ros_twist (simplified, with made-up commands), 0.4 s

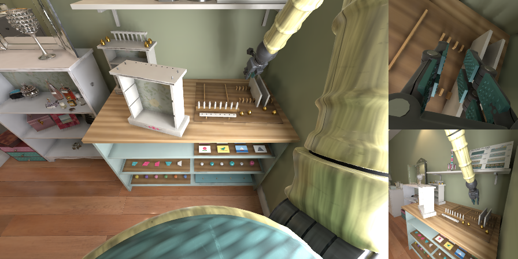R 766 -675 183, 57 -29 -77, -25 -95 17, 25. Base. Camera 123 -34 614, 63 -28 -73, -42 -91 0

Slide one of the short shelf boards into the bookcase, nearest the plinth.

twist: {linear: {x: -0.041, y: -0.129, z: -0.071}, angular: {x: 0.46, y: 0.33, z: -0.39}}
gripper: {position: 0.025}
cmd_vel: {linear: {x: 0.000, y: 0.000}, angular: {z: 0.000}}
